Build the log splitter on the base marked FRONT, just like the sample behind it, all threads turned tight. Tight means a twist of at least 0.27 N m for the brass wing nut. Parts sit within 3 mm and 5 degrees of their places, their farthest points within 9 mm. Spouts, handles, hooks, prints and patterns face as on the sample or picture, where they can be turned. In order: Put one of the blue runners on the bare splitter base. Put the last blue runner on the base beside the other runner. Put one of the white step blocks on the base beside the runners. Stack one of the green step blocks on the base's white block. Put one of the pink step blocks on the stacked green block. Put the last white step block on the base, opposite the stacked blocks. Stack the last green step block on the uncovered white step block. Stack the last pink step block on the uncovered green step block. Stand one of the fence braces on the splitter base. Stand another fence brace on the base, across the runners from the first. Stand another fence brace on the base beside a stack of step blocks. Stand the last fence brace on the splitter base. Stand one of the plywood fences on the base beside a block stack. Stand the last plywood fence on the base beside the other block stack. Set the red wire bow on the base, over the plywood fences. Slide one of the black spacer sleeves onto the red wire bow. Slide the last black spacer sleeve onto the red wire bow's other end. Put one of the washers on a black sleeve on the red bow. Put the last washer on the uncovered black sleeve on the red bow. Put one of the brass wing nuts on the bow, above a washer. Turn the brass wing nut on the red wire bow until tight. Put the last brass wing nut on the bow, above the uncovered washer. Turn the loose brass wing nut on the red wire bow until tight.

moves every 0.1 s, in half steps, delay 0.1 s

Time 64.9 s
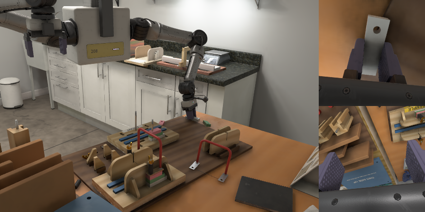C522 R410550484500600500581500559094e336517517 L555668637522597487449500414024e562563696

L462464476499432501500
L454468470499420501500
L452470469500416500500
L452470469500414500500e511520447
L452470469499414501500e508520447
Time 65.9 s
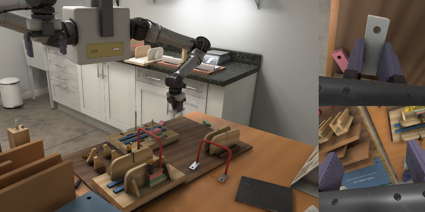C522 R410550484500600500581500559094e336517517 L530651622515597520583499444024e565573674

L451470468497414500500e497518465
L448470468500416500500e499518469
L446470466500414500500e496518469
L449470466499414499500e495516473
L451470465499414499500e495516476
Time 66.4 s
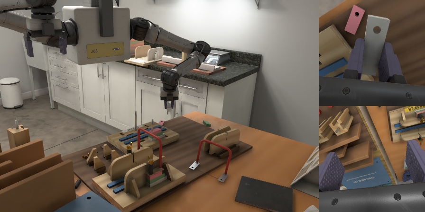C522 R410550484500600500581500559094e336517517 L516643613498597524598498520024e564578666

L451470465500414500500e495516476
L449470464500414500500e495516476
L449470464499414499500
L449470464499414499500
L449470464500414500500
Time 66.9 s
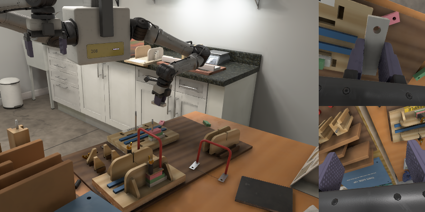C522 R410550484500600500581500559094e336517517 L502635603483597515555497584024e562583659

L452470463500414500500
L452470463500414500500
L452472463500414500500e486522465
L452476463500414500500
L455482463500418500500
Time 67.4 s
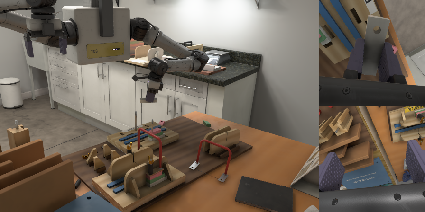C522 R410550484500600500581500559094e336517517 L490627593477597498479497598024e559589651

L465494473500438500500
L477506481500462500500e460562496
L487514488500474500500e429606521
L484518491500474500500e408622529
L486518492500474500500e406606524
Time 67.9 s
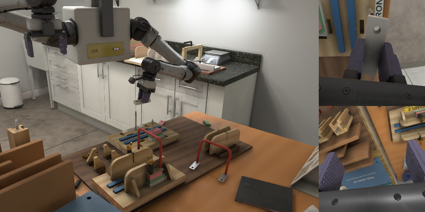C522 R410550484500600500581500559094e336517517 L483628588479597490443496582024e544610650

L493524493501480499500e431568521
L496534496501488499500
L499526499
hold
hold
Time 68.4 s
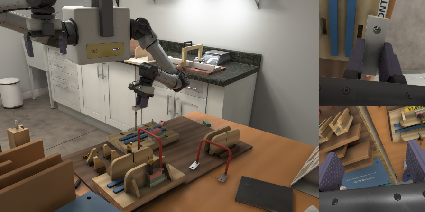C522 R410550484500600500581500559094e336517517 L482634587481597488435496576024e535619654

hold
L500502500
L500506500
L500510503501500499500
L500512503
L500512500
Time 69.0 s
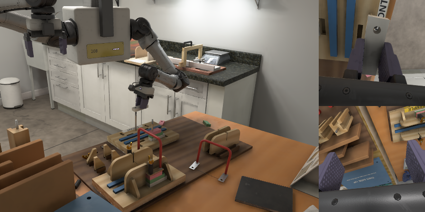C522 R410550484500600500581500559094e336517517 L482636588481598489435496576024e534620655

L501510499
L499510499
L499512499
L499512499
L500512500
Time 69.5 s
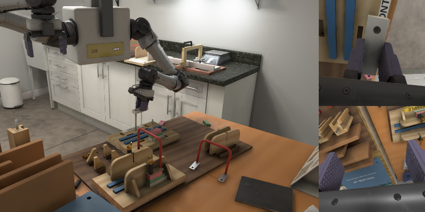C522 R410550485500600500581500559094e336517517 L482639587481598489435496576024e534620656

L500512500
L500512500
L499510499
L499510499
L499510499
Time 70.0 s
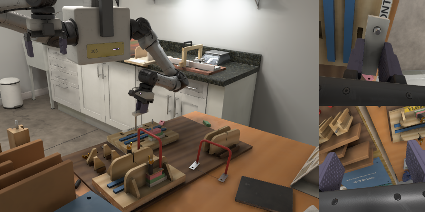C522 R410550485500600500581500559094e336517517 L482642587482598489435496576024e533621657

hold
hold
L500508500494500500500
L500520500489500500500
L499534501
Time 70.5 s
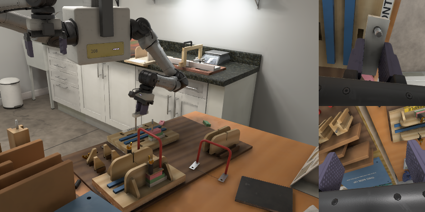C522 R410550484500600500581500559094e336517517 L482645587481597485435499576024e533621660

L500542500496500502500e483514527
L500550500e469522531
L499554501e461526530
L500552500e460526525
L500548500
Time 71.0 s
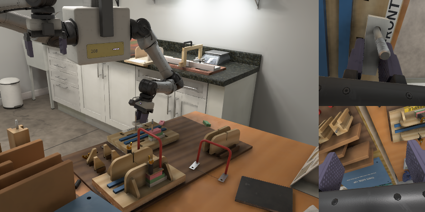C522 R410550484500600500581500559094e336517517 L482658587481597484435500576024e525626668

L500536500
L500522500
L500510500
hold
hold
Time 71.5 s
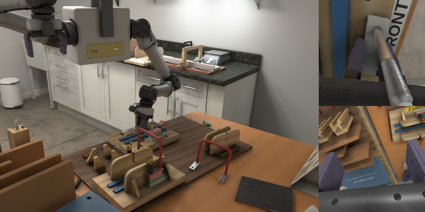C522 R410550484500600500581500559094e336517517 L482663587480597483435500576024e523627669

L500500500501500499510
L500500500501500499509
hold
hold
hold
hold
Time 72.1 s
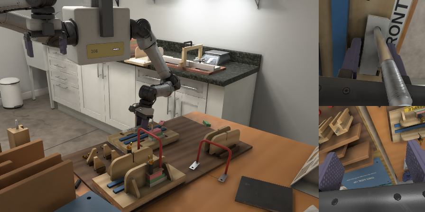C522 R410550484500600500581500559094e336517517 L482663587481597484435500576033e523628669

hold
hold
L501480501
L507460504500504500500
L533452514503520494500
L563456529505540486507
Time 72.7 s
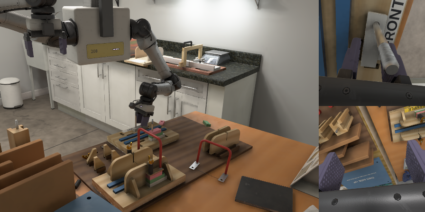C522 R410550484500600500581500559094e336517517 L484657589482597485440500580033e527625669

L588472541505556480500
L599490546504564479500
L602502546502566477500e575424540
L603504545499564477500e565422547
L603504545496564477500e554422556
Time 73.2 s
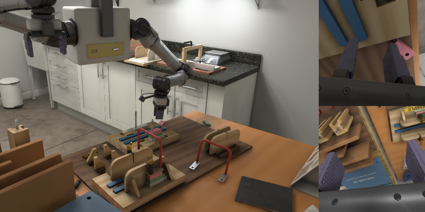C522 R410550484500600500581500559094e336517517 L510653600496600494492506600040e546607677

L602506546492566479500e545420564
L602504543489566479500e539416567
L600504542488564481500
L600504539487564482500
L600504542484564485500
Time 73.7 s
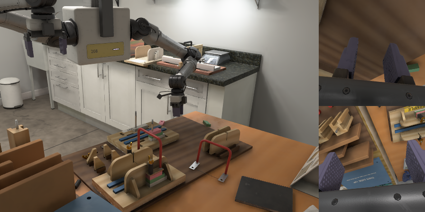C522 R410550484500600500581500559094e336517517 L537655612508598482551511585040e556585695

L599504540483564486500
L596504541480564489500
L585502535481558494500
L575502531483550495500
L566506526484546496500
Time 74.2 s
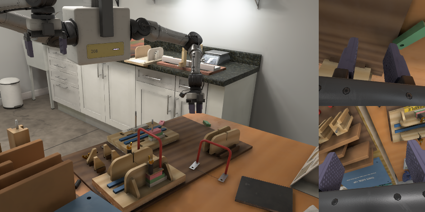C522 R410550485500600500581500559094e336517517 L561656622501593463588517544040e557567706

L559514525486540498500
L555518524486536498500
L547522520487532499500
L530530512492522500500
L514530505497512500500e501516490
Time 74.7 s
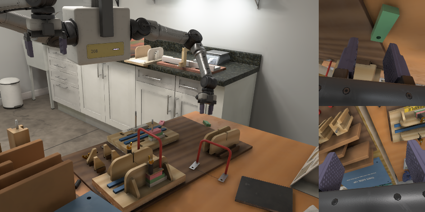C522 R410550485500600500581500559094e336517517 L575661627489588454597519514040e557567706

L503518503e503508491
Le503500494
L499502501500500500500
hold
hold
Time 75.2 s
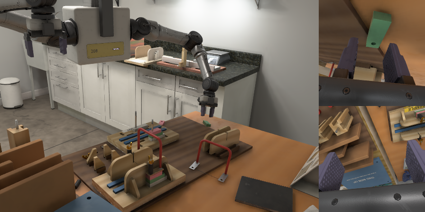C522 R410550484500600500581500559094e336517517 L575663628489588454598519512040e557568705

L500510500497500500500
L500524500496502499500
L500532500
L500534500
L500530500
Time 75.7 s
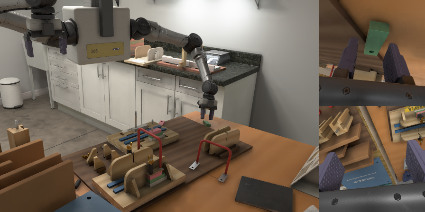C522 R410550484500600500581500559094e336517517 L575669628489587453598519511040e557572704

L500524500
L499514499
hold
hold
L501500501499500501460
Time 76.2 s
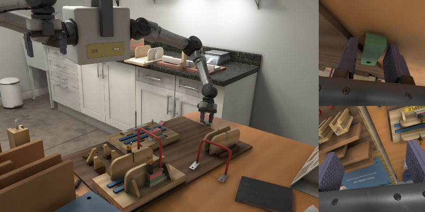C522 R410550484500600500581500559094e336517517 L575673627489587453598518511040e556575702

hold
L499500501500500500500
hold
hold
hold
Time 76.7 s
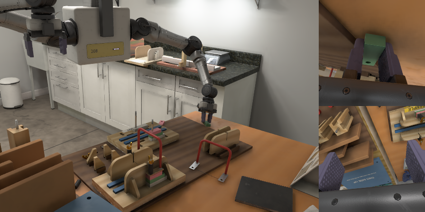C522 R410550484500600500581500559094e336517517 L575673628488587452598519510024e556575703

hold
hold
L497482497
L488462495500504500500
L468444487501510499500
L443440477503518497500
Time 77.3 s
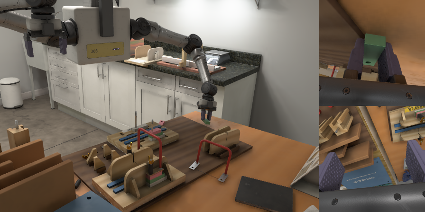C522 R410550485500600500581500559094e336517517 L572666626487587453598518507024e557570705

L422444466504524496500
L414452461506526497500
L411456461506528497500
L408456461503528497500
L408458461503528497500
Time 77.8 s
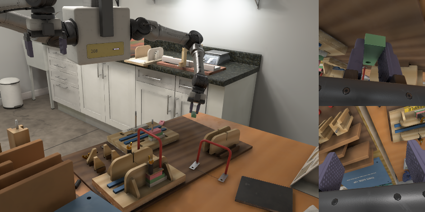C522 R410550484500600500581500559094e336517517 L549652617480590461598515485024e558567704

L409458459504528496500
L411458461503528494500
L410458462503528494500
L410458462504528496500
L411458461504528496500e509538440
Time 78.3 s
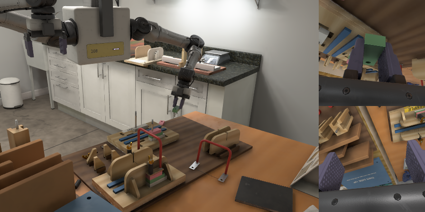C522 R410550485500600500581500559094e336517517 L525641606476592469591511460024e559575695

L411458461501528496500e508540433
L411458461501528496500e504544422
L410460462501526496500e500546412
L409460459501526493500
L409464459501528493500
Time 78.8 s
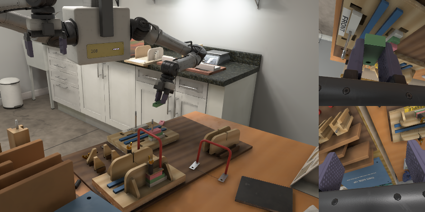C522 R410550485500600500581500559094e336517517 L501630596474594477579507439024e560587673

L411472461500528494500
L421496465501524496500
L435520473500520497500
L461534483500512497500
L484534493
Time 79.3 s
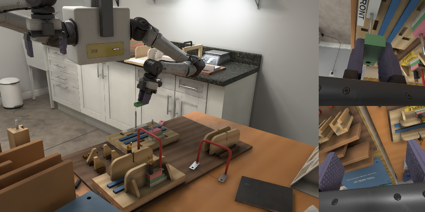C522 R410550484500600500581500559094e336517517 L483631588474595483565504425024e554597651

L497522500500502500500
hold
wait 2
L500502500
L500506500
L500510500
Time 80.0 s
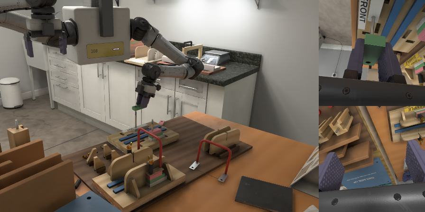C522 R410550484500600500581500559094e336517517 L482634588474595483565504424024e553599651

L500512500
L501512499499498501500
L501512499
L500512500500500500500
L499510499
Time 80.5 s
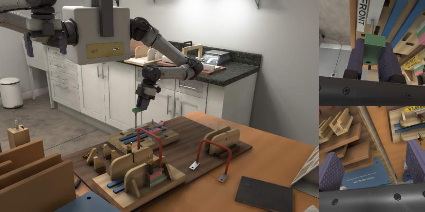C522 R410550485500600500581500559094e336517517 L482637588474595482565504424024e552600653

L499510499
L500512500
L500512500
L501510499
L501510499
